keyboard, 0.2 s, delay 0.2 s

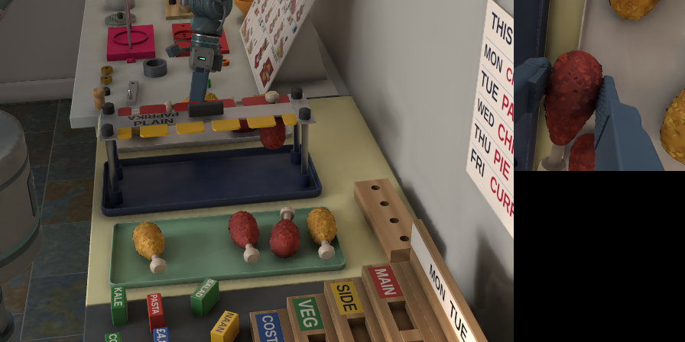R -161 848 1677, -17 92 -34, -2 34 94, 50. Camera 912, -1 52 86, 100 2 0

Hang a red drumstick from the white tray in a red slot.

> d22 r4 s18 k5 e8 l13 x5
